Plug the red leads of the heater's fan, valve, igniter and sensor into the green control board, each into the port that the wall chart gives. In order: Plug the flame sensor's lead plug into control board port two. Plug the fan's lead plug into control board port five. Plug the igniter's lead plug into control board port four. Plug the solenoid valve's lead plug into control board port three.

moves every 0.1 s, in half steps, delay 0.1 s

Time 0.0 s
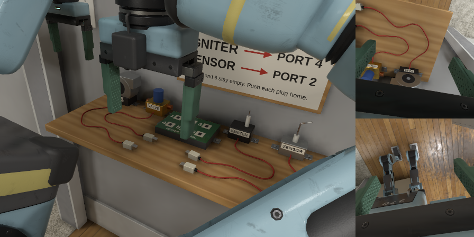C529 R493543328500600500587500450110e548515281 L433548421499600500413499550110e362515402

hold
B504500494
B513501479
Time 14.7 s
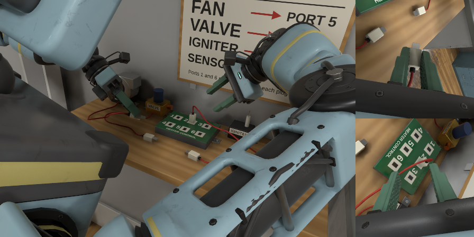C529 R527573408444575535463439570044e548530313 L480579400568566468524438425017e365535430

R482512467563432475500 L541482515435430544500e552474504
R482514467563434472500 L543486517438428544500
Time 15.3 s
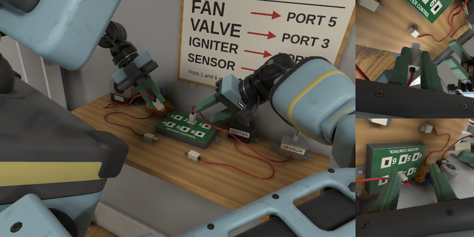C529 R521579397437565543422446467044e561544295 L495575406558576471581450529017e387524429

R483532470567442467500 L550506527445420541500e568480488
R485538474563448469500 L553518529447418541500e570492490
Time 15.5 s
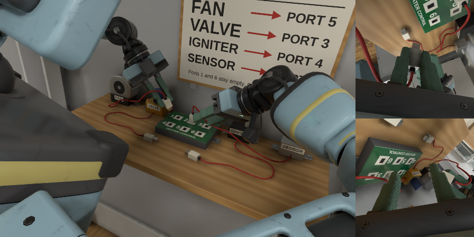C529 R519581394436562545425462446044e562547293 L499575408555578472577465554017e391522428

R488540479556456472500 L552532531453424537500
R491538486537470480500 L543552529471452523500
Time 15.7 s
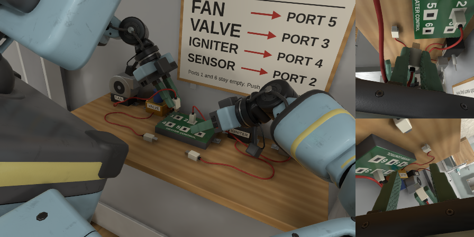C529 R518586391434559547434484427044e563553289 L505577411552581472560489579017e398521427

R496534492520484490500 L531566525490482507500
R497522498508494496500 L515560516
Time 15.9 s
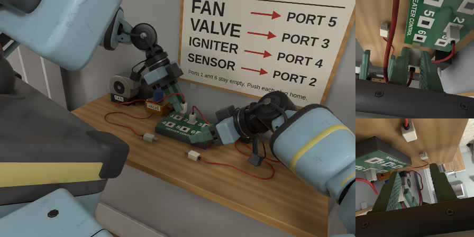C529 R517590390433557548441499419044e564559286 L510585415550582472548500588017e407524427

L505542506
R498500499500500500500 L500522500500500500500
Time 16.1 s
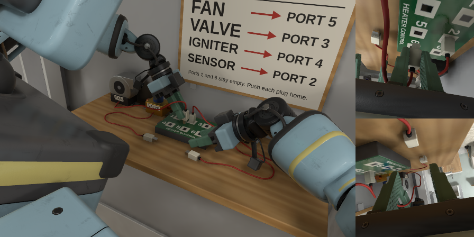C529 R517591390433557548442500419044e564560286 L511589416550582473548500588017e408526428

hold
hold
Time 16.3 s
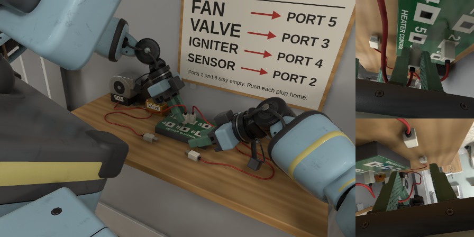C529 R517591390433557548442500419044e564560286 L511591416550582472548500588017e408527428

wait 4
L499504502
L498510503502498501500
